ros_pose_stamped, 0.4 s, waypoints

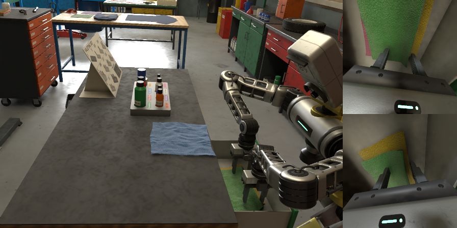R 279 -75 705, 1 9 -100, -100 -1 -1, 56. L 279 92 703, 1 0 -100, -100 0 -1, 56. Base. Camera 685 892 1474, -8 -89 -46, -100 6 6
right_pose: {position: {x: 0.2789, y: -0.0746, z: 0.7050}, orientation: {x: -0.711, y: 0.701, z: 0.029, w: 0.035}}
right_gripper: {position: 0.0559}
left_pose: {position: {x: 0.2789, y: 0.0922, z: 0.7028}, orientation: {x: -0.708, y: 0.706, z: -0.002, w: 0.003}}
left_gripper: {position: 0.0562}
base: {forward: 0.0000, left: 0.0000, turn_left: 0.000}

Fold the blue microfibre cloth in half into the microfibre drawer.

right_pose: {position: {x: 0.2790, y: -0.0746, z: 0.7164}, orientation: {x: -0.711, y: 0.701, z: 0.029, w: 0.035}}
left_pose: {position: {x: 0.2790, y: 0.0922, z: 0.7153}, orientation: {x: -0.708, y: 0.706, z: -0.002, w: 0.003}}
base: {forward: 0.0001, left: 0.0001, turn_left: 0.000}
